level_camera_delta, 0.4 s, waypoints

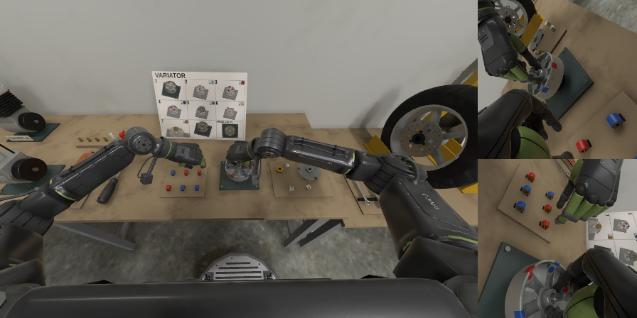R 2 498 367, 10 96 26, -94 1 33, 8, tips 14 32 124, 15 64 125, 6 45 63, -10 43 56, -22 42 51. L -163 498 358, 0 95 31, -100 1 -3, 16, tips 15 -25 124, 16 -69 125, 6 -43 75, -10 -40 66, -22 -39 60. Base. Head -1 51. Camera 1352, 0 78 62, 100 0 0

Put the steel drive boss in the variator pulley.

R500499500500500500492t501504499i501496499m500500500r500500500l501499500 L497516505501501500499t500500500i500500500m500500500r500500500l500500500 B500500500
